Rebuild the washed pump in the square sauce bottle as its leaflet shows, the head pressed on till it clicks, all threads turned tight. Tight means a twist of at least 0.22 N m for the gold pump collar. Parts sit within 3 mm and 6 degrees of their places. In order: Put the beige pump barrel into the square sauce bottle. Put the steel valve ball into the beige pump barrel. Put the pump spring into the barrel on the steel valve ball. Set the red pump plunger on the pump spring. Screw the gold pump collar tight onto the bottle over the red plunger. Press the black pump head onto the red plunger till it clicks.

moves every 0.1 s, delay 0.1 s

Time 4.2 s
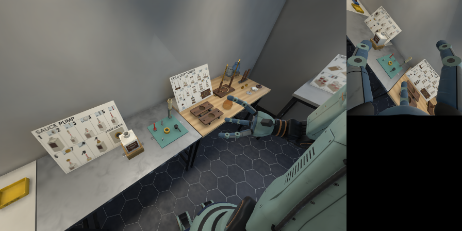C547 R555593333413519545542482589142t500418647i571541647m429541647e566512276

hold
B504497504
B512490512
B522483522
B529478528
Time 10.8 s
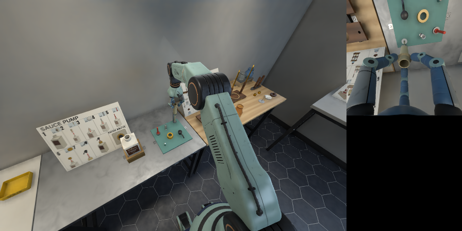C547 R504643408500600500401500516031t500477646i521512647m480512647e526557327

Rt500505500i495497500m505497500
Rt500505500i495497500m505497500
Rt500505500i495497500m505497500
Rt500503498i495497497m505497497
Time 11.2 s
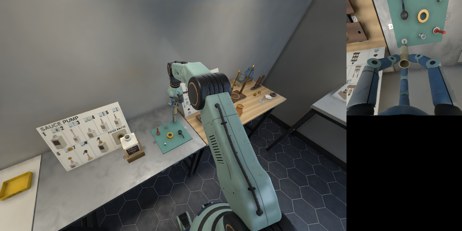C547 R504643408500600500401500516021t500482647i517510647m484509647e526557327

Rt500507496i489494494m511494494
Rt500512494i483490490m516491490
Rt500513494
hold
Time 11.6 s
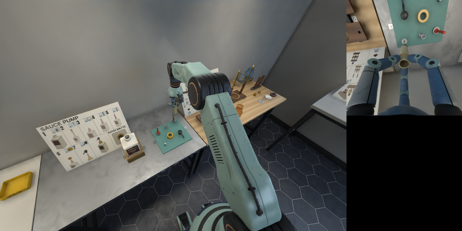C547 R504643408500600500401500516019t500482646i515509647m485509646e526557327

hold
R500490500t500512494
R500479500
R500472499
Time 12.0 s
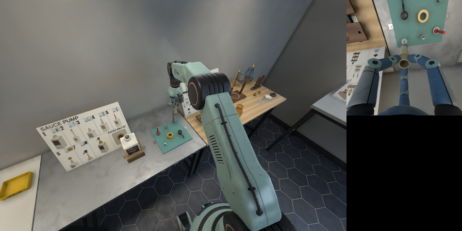C547 R504640408500600500401500516019t500483646i515509647m485509646e527555326

R500470499
R500467500
R500464501
R500461501
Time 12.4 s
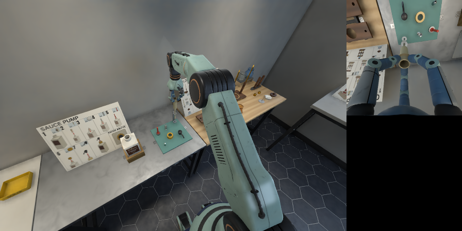C547 R504626408500600500401500516019t500483646i515509647m485509646e527551325

R499460499
R494459494500499500500
R486458488500497500500
R474464478500496500500
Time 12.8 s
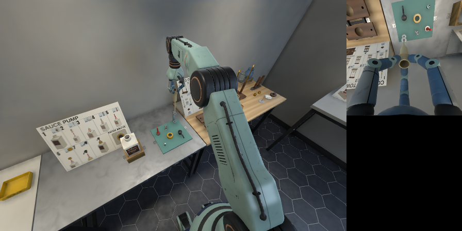C547 R502608406500600501401500515019t500483646i515509647m485509646e526548322

R465473470499495500500
R460479465499494500500
R459484464500494500500
R458486463500494500500
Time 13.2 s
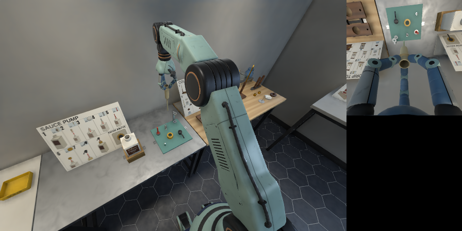C547 R487597393500600500400500507019t500483646i515509647m485509646e521538312

R458488463499494500500i483492490m514490491
R457491462499494500500
R457493463500494500500
R456494463500494500500
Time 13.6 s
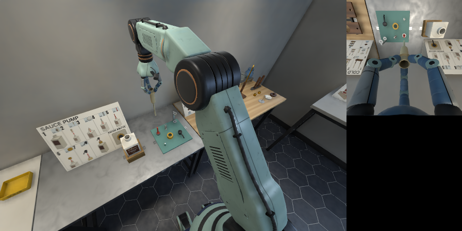C547 R468592377501600500400501498019t500483646i514509646m484508646e514533303

R457495463499495501500i485491491m516491491
R457498463499496501500
R458501463500496500500
R461504466500496500500
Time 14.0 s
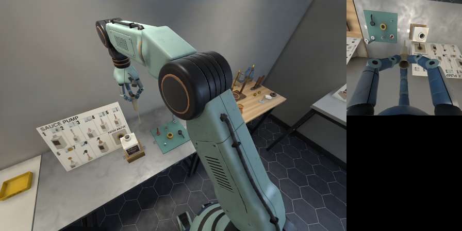C547 R449591361500600501400500491019t500483646i514509646m484508646e507532296

R465507470
R475510479
R485511487
R494508494
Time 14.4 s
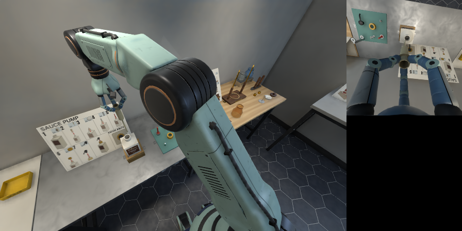C547 R436594350501600501401501488019t500483646i514509646m484508646e502533293

Ri486490491m516492491
hold
R500499501500499500500
hold
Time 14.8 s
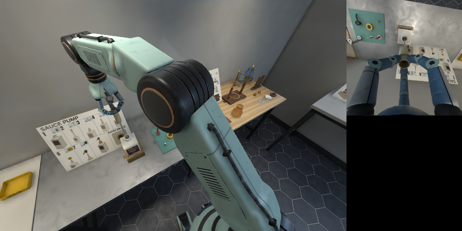C547 R435596349500600500401500488019t500483646i515508646m485509646e501533293

R500500500
R500502500
R500512499500500499500
R500523498
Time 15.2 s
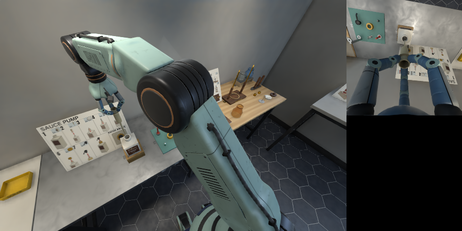C547 R435596349500600500401500487019t500483646i515508646m485509646e501533293

R500531498500500499500
R500535499
R500537500
R500536500
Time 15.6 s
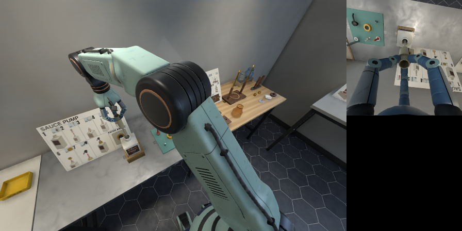C547 R435610348502600500401502487019t500483646i515508646m485509646e500535294

R501533500i484492491m514491492
R501529499
R500522499
R500513500500500500500
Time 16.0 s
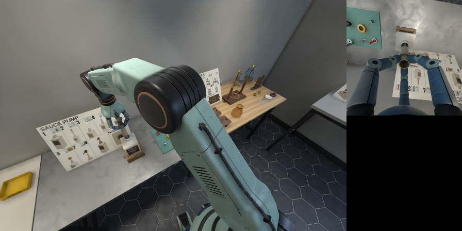C547 R435624348502600500401502487019t500483646i515509646m485508646e499537295

R500506500
hold
hold
R500508500
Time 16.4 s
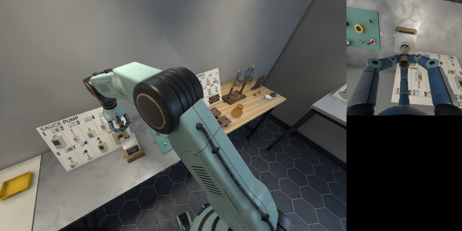C547 R435626348502600500401502487019t500483646i515509646m485508646e498538296

R500517500
R500522500
R500523500
R501524500
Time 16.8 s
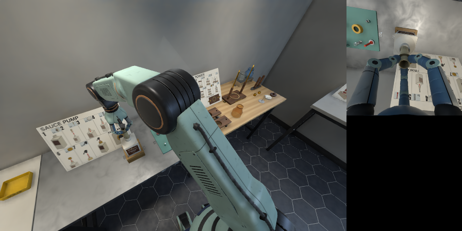C547 R435634348502600500401502487019t500483646i515509646m485508646e497540297

R500523500
R500519500
R500515500
R500512500
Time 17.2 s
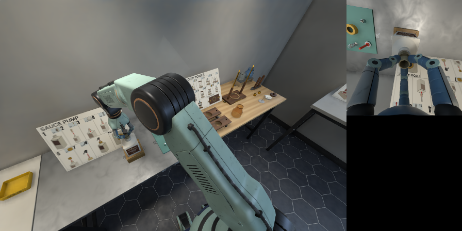C547 R435643348502600500401502487019t500483646i515509646m485508646e495543299

R500508500i485491492
R500504500
hold
hold
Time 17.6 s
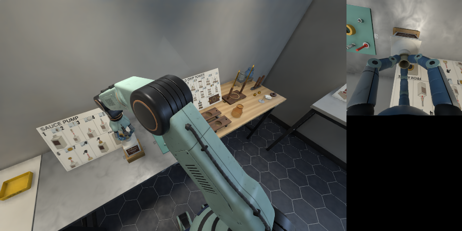C547 R435645348502600500401502487020t500482646i515509646m484509646e494544299

Rt500506497i492495496m507496496
Rt500501500i499500500m501500500
Rt500498500i502501500m498501500
Rt500496500i504502500m497502500
Rt500494500i505503500m495503500
Rt500494500i506504501m494504501
Rt500497500i504503501m493504502
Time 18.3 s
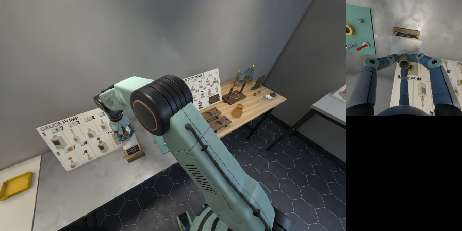C547 R435646348502600500401502487029t500476646i520512646m482510645e494544299

R500501500i502501501
Rm499501500
Rm501500500
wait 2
R500488500500500501500
